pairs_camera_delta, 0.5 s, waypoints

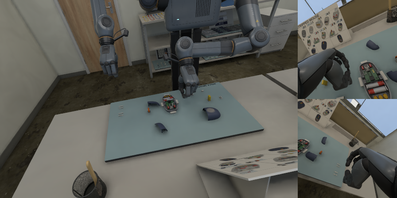R -154 -113 683, 14 76 63, -3 64 -77, 2, tips 17 33 108, 25 59 109, 6 44 75, -13 40 67. L 163 -16 676, -6 81 58, -32 -57 76, 2, tips 17 -32 107, 25 -56 109, 6 -44 65, -13 -42 58. Base. Camera 1259, -14 -76 -63

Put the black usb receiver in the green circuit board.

R: position x=+1 y=+0 z=+0 rotation rx=-0.2 ry=+0.3 rz=+0.5 grip=+1 thumb thumb_x=+0 thumb_y=+0 thumb_z=+0 index index_x=-1 index_y=+0 index_z=+0 middle middle_x=+0 middle_y=+0 middle_z=-1 ring ring_x=+0 ring_y=+0 ring_z=-1 | L: position x=-39 y=+28 z=+17 rotation rx=-0.2 ry=-0.1 rz=+0.3 grip=-2 thumb thumb_x=+1 thumb_y=-4 thumb_z=-2 index index_x=+0 index_y=+4 index_z=-2 middle middle_x=+0 middle_y=+0 middle_z=+0 ring ring_x=+0 ring_y=+0 ring_z=+0 | base forward=+0 left=+0 turn_left=+0.0
